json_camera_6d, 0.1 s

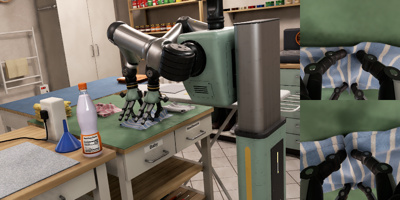R 19 89 1598, 1 95 31, -68 23 -70, 6, tips 0 -15 144, 23 102 129, 0 9 147, -23 103 129. L -61 81 1667, 18 97 15, 68 -23 70, 14, tips 0 19 144, 23 -102 130, 0 -13 147, -23 -103 129. Base. Camera 1347, -10 -97 -24
{"right": {"position": [0.019, 0.089, 1.598], "rotation": [0.735, 0.201, -0.647, -0.678, 0.233, -0.698], "gripper": 0.006, "thumb": [0.000, -0.015, 0.144], "index": [0.023, 0.102, 0.129], "middle": [0.000, 0.009, 0.147], "ring": [-0.023, 0.103, 0.129]}, "left": {"position": [-0.061, 0.081, 1.667], "rotation": [-0.714, 0.030, 0.700, 0.676, -0.232, 0.699], "gripper": 0.014, "thumb": [0.000, 0.019, 0.144], "index": [0.023, -0.102, 0.130], "middle": [0.000, -0.013, 0.147], "ring": [-0.023, -0.103, 0.129]}, "base": [0.000, 0.000, 0.000]}

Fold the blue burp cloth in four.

{"right": {"position": [0.019, 0.093, 1.599], "rotation": [0.735, 0.198, -0.648, -0.678, 0.228, -0.699], "gripper": 0.000, "thumb": [0.000, -0.011, 0.145], "index": [0.023, 0.102, 0.129], "middle": [0.000, 0.004, 0.147], "ring": [-0.023, 0.103, 0.129]}, "left": {"position": [-0.061, 0.086, 1.667], "rotation": [-0.713, 0.032, 0.701, 0.677, -0.227, 0.700], "gripper": 0.011, "thumb": [0.000, 0.020, 0.145], "index": [0.023, -0.103, 0.129], "middle": [0.000, -0.009, 0.147], "ring": [-0.023, -0.103, 0.129]}, "base": [0.000, 0.000, 0.000]}
